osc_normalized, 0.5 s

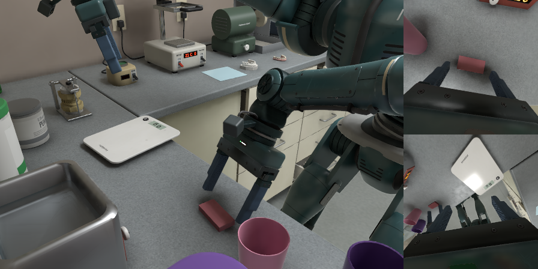R 534 -294 219, -25 12 -96, -33 -94 -3, 92. L 463 9 33, 50 0 -87, 0 -100 0, 92. Camera 734 368 410, -46 -74 -48, -85 53 -1

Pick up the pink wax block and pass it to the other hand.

[0.000, 0.000, 0.000, 0.000, 0.000, 0.000, -0.67, 0.003, -0.005, -0.085, 0.000, 0.000, 0.000, -0.42]
